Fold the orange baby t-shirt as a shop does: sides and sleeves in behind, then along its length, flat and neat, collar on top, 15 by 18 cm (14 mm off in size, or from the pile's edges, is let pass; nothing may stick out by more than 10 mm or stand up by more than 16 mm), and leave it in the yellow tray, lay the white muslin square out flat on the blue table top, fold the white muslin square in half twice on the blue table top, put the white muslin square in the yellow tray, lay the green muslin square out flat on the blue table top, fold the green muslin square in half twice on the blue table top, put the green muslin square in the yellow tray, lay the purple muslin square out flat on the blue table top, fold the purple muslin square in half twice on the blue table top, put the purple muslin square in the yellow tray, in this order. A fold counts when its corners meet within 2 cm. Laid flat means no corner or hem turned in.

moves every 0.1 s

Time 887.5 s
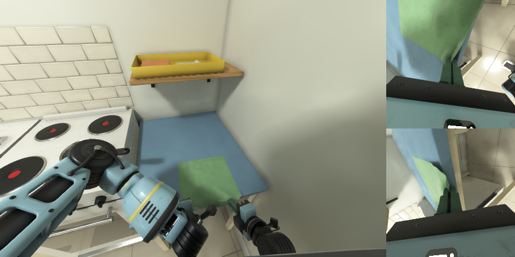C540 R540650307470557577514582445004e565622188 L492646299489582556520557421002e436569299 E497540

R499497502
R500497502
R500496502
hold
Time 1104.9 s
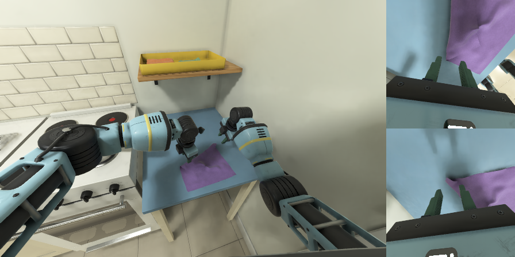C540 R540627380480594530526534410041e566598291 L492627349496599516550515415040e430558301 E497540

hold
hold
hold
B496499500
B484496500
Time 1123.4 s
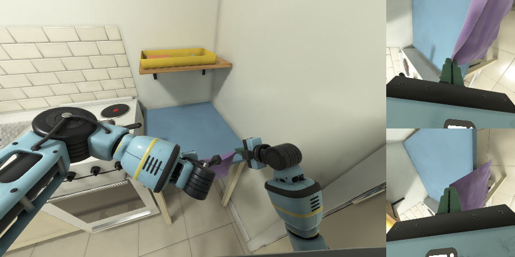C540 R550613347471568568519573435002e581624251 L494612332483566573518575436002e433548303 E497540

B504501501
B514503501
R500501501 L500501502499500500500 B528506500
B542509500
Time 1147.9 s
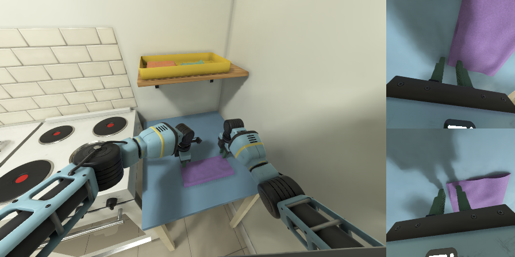C540 R543647368492600504527506404026e564598291 L486646353493600498527500404026e441571299 E497540

R500487502503500501500 L499487501
R500487501 L499486501
R500489500502500500500 L499488501
R500490501502500501500 L500491501
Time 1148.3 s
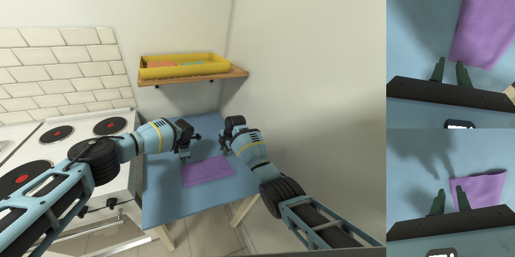C540 R543641369491599507527510404026e565599291 L486641354493600498527500404026e439568300 E497540

R500495500 L500495500
L500498500
hold
hold
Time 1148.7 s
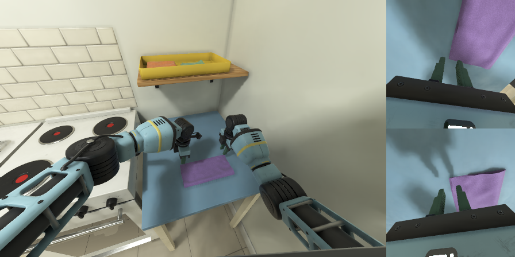C540 R543640369490599508527511404026e566599290 L486640354493600498527500404026e439567300 E497540

L503496494501500500504
L505492486503500499510
L506489480505500499500
R500500500500500499503 L507489477506500500507
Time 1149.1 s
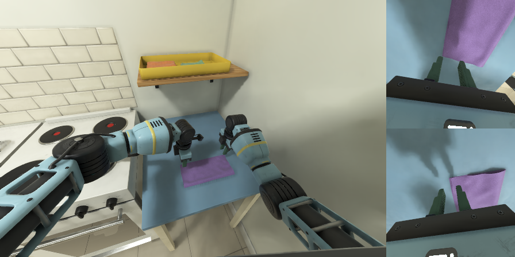C540 R543640369490599508527511404027e566599290 L488636348494600504527505404042e433566300 E497540

R499499499500498499500 L510488473508500500500e481489501
R499499499501496498500 L511488470509500499509
R499498499501495497500 L511490466510500499500
R498497498501495496505 L512493464511501500509
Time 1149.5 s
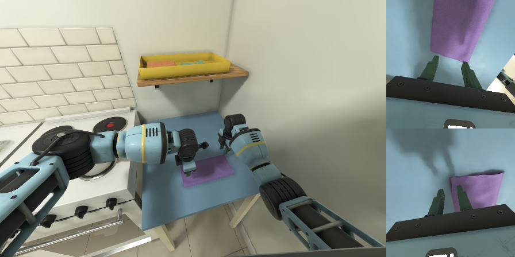C540 R542639368493599509533510406034e566599290 L493631334494598519527519406058e425562300 E497540

R498497498501494496500 L513497462512501501500
R498498498501493496504e503499500 L513499462512501501509
R498498498501493496500 L513500462513501500500
R497497498502492496504 L513500462514501500507
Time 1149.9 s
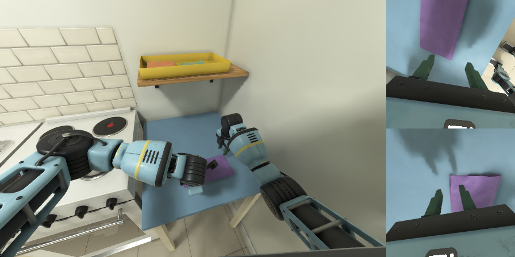C540 R541638367499599510543510410042e566599290 L498631318494593538525538411076e426562300 E497540

R497498497502491495500 L512501463513501501500e521504501
R497497497502491495504 L511501467513501502506e525504501
R496498497501490495500 L510502471512501502500e526507500
R496499497501490495505 L509503473510501501503
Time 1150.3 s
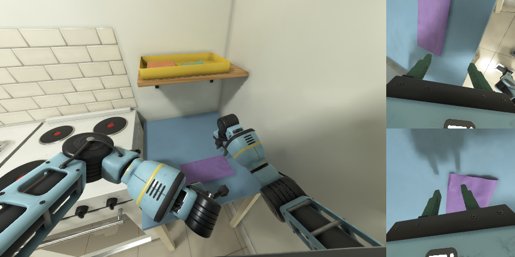C540 R539637366505599513556508418051e566600290 L503632304493584554523554419086e436565301 E497540

R495497497502490495500 L507502477509501501500
R495497496501489495505 L505502482508501501500
R495499496501488496500 L503501490
R495499496501488496505
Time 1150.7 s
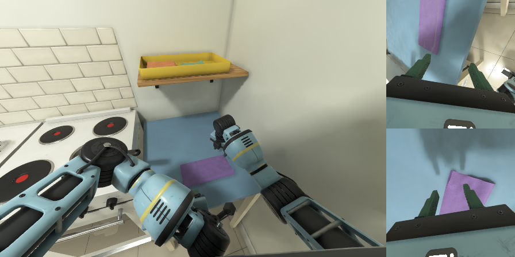C540 R537636364509598516569506428061e567600289 L504633298493578562522562424086e444568300 E497540

R494499496501488496500
R493499495501488496504
R493499495501487497500
R493500494500487498505
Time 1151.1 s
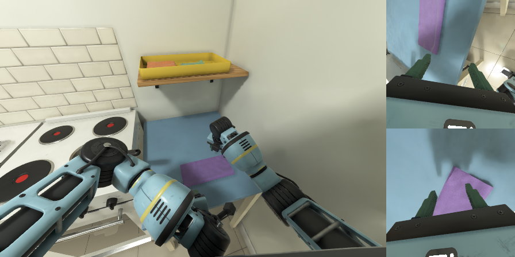C540 R534636362511597520582502443070e568601288 L504633298493579561522561424086e444568300 E497540

R493500495499487498500
R493500494499487498505
R492499494499486499500
R491501492499485500504
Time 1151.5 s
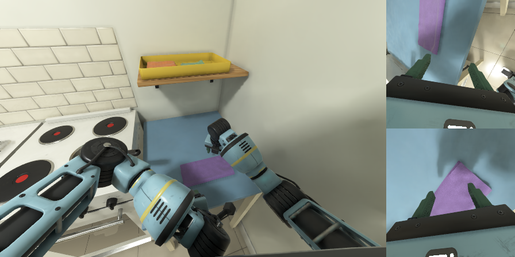C540 R531636360509598520592499461079e569602288 L504633298493579561522561424086e444568300 E497540

R490501492498484500500
R489502491498484500505
R488502491498483500500
R488503490498483500504
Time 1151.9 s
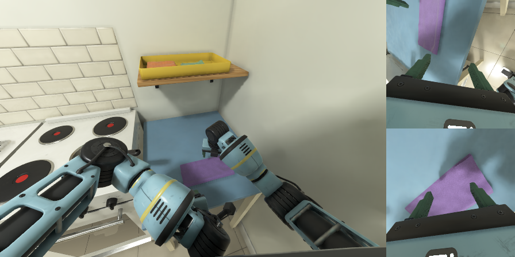C540 R526637356504598519599499485088e570603287 L504633298493579561522561424086e444568300 E497540

R489503490498483500500e505499500
R489504490497484501503
R490504491497485501500
R490505492498486501503
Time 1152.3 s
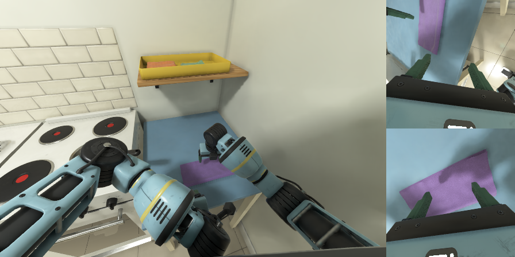C540 R522639351500599516600499508094e571603287 L504633298493579561522561424086e444568300 E497540

R492505493499488500500
R493505493499490500500
R494506494499491500500
R495506496499493501500
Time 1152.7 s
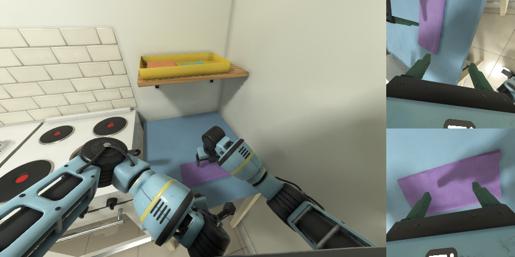C540 R519641349498599515598499522094e572604286 L504633298493579561522561424086e444568300 E497540

R497506497499495501500
R498506498499497500503
R499507499
R499508499500499500500
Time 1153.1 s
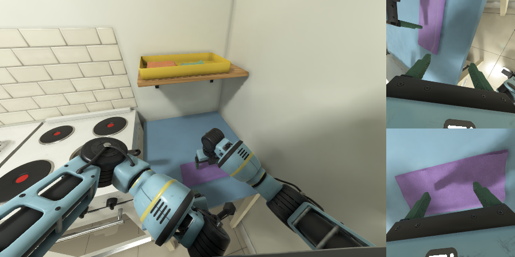C540 R518644348496599513596500527097e571604285 L504633298493579561522561424086e444568300 E497540

R500511499
R501513500
R500513500
R500512500
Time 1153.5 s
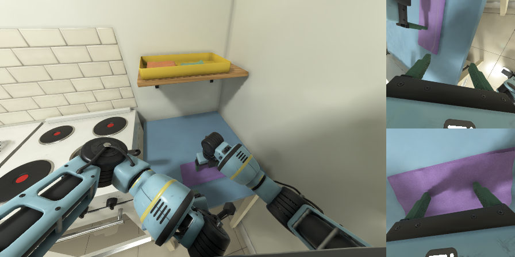C540 R518648348496599513596500528097e571606284 L504633298493579561522561424086e444568300 E497540

R500508500
hold
hold
hold
R500502500500498500500
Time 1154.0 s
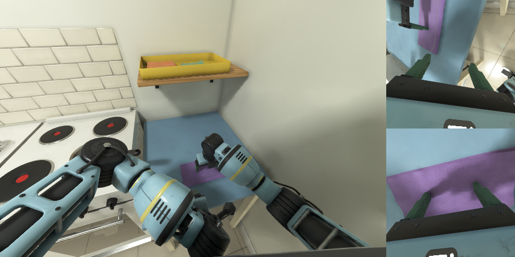C540 R518650348496599514596500528097e571606284 L504633298493579561522561424086e444568300 E497540

R499502499500495500500
R499502499500492500500 L500500500
R499502499500491500500
R499502499500490500500
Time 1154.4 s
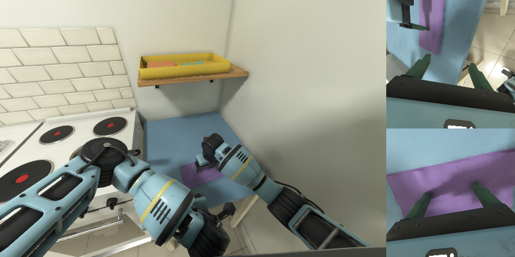C540 R517650348495599513593500537097e572606284 L504633298493579561522561424086e444568300 E497540

R499502499500489500500
R499502499499487500500
R499502498499486500500
R499502498500486500500
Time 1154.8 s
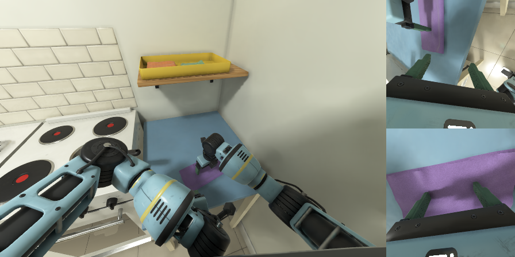C540 R517650347493599512585500553097e573605285 L504633298493579561522561424086e444568300 E497540

R499502498500485500500
R499502498500484500500
R499502498500483500500
R498502498500482500500
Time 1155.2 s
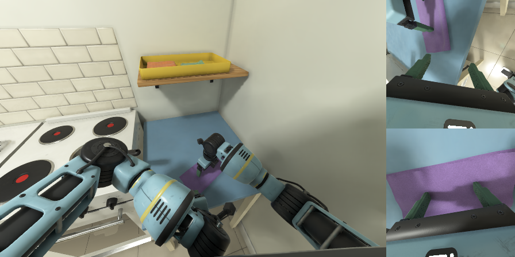C540 R516650347490599510571500570097e575604286 L504633298493579561522561424086e444568300 E497540

R499502498500482500500
R499502498500482500500
R499502497500482500500
R499502497500482500500
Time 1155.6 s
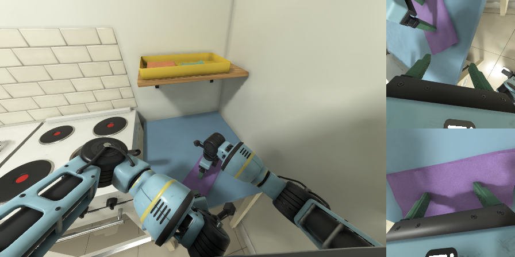C540 R515650346488599507550500586097e576602287 L504633298493579561522561424086e444568300 E497540

R499502497500482500500
R499502498500482500500
R500502498500482500500
R500502497500482500500
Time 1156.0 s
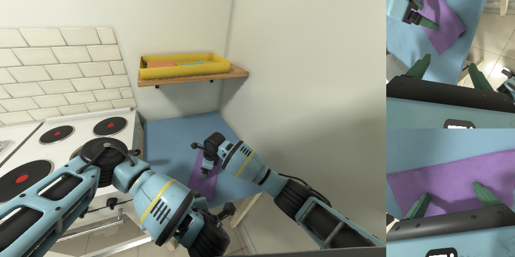C540 R515650345486599504526500596097e577601288 L504633298493579561522561424086e444568300 E497540

R500502497500483499500
R500502497500484499500
R500502498500484500500
R500502498500485500500
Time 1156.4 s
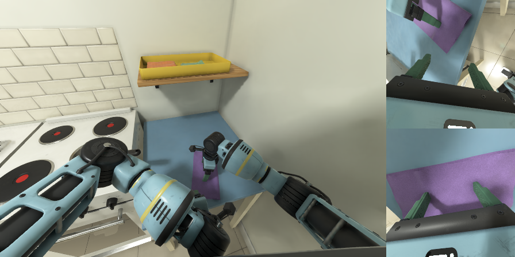C540 R514650344486599501503500600097e577599289 L504633298493579561522561424086e444568300 E497540

R501502498500486500500
R501502498500487500500
R501502498500488500500
R500502498500489500500
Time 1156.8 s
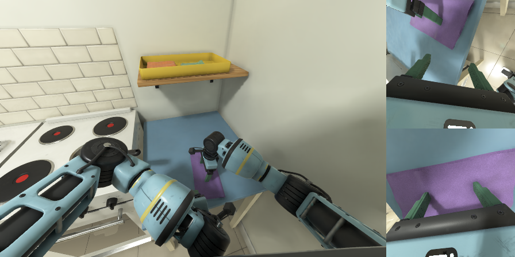C540 R514650343486599498482500598097e577598290 L504633298493579561522561424086e444568300 E497540

R500502498500490500500
R500502498500491500500
R500502499500493499500
R501502500500496499500
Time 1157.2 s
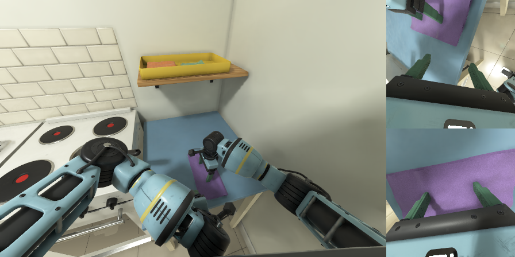C540 R514650342487599496471500596097e577597291 L504633298493579561522561424086e444568300 E497540

hold
hold
hold
R500493500500500500497
R500484500
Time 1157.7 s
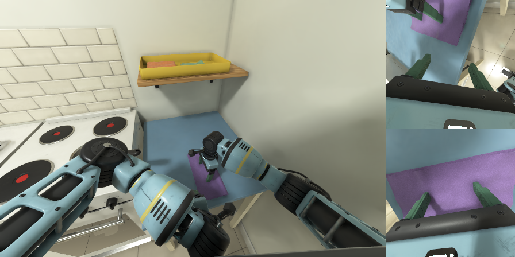C540 R514649342487599496471500596094e577597291 L504633298493579561522561424086e444568300 E497540

R500478500
R500480499
R500488500
hold
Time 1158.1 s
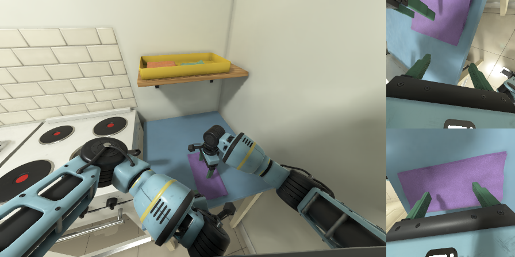C540 R514641342487599496471500596094e578595292 L504633298493579561522561424086e444568300 E497540

R500500500
hold
hold
Re496506497
Re490515492
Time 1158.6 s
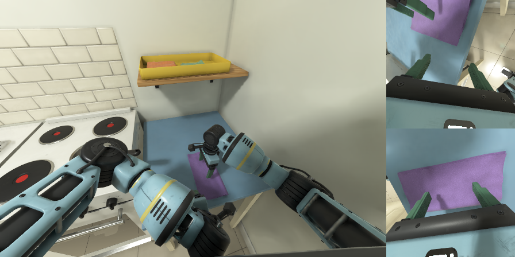C540 R514641342487599496471500596094e578595292 L504633298493579561522561424086e444568300 E497540

Re485520488
R500501499500499500500e482519487
Re480517487
Re479516487
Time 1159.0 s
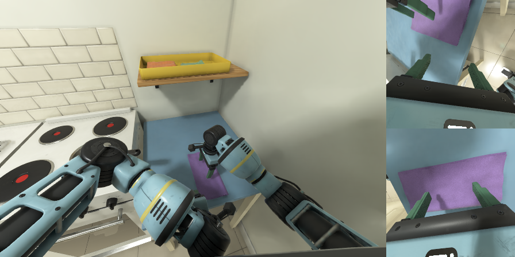C540 R514641342486599496470500595094e570603287 L504633298493579561522561424086e444568300 E497540

Re478515488
Re477513488
Re477511489
Re481507491
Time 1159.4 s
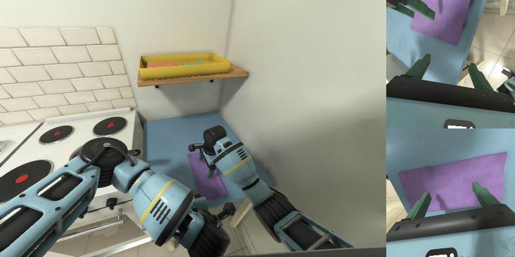C540 R514641342486599496470500595094e561609281 L504633298493579561522561424086e444568300 E497540

hold
hold
R500501500
hold
hold
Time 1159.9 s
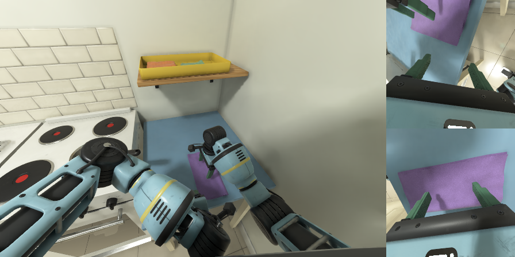C540 R514641342487599496470500595094e559610280 L504633298493579561522561424086e444568300 E497540

R500499500502500501500
R501498501504501501500
R501498501505501501500
R501498500506501502500
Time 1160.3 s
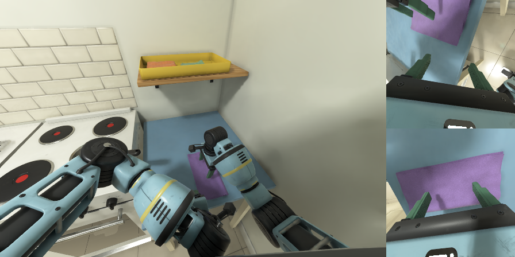C540 R515641342485599501471494595094e560611279 L504633298493579561522561424086e444568300 E497540

R501498499507501502500
R502497499508501502497
R503497498508500503500 L502501501
R505497497508500503500 L504502502501500500500
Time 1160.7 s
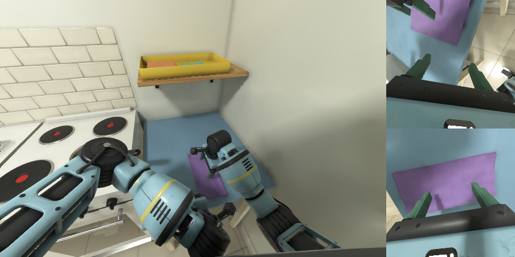C540 R515640342483598511472484595091e563615274 L505633298493579561522561424086e444568300 E497540

R505496496508501503500 L506502502
R506495495509501502500 L506503502501500501500
R506495494509500502500 L507503503
R507496492509500503500 L508504503501500500500
